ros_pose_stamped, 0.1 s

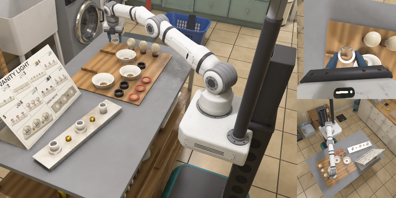R 766 -357 97, 5 -20 -98, -96 -27 0, 53. Base. Camera -62 1081 1015, 29 -71 -64, -92 -40 2
pose: {position: {x: 0.7657, y: -0.3569, z: 0.0970}, orientation: {x: 0.791, y: -0.603, z: 0.081, w: 0.063}}
gripper: {position: 0.0528}
base: {forward: 0.0000, left: 0.0000, turn_left: 0.000}

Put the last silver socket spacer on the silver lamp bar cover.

pose: {position: {x: 0.7633, y: -0.3498, z: 0.1190}, orientation: {x: 0.791, y: -0.603, z: 0.081, w: 0.063}}
gripper: {position: 0.0422}
base: {forward: 0.0001, left: 0.0001, turn_left: 0.000}
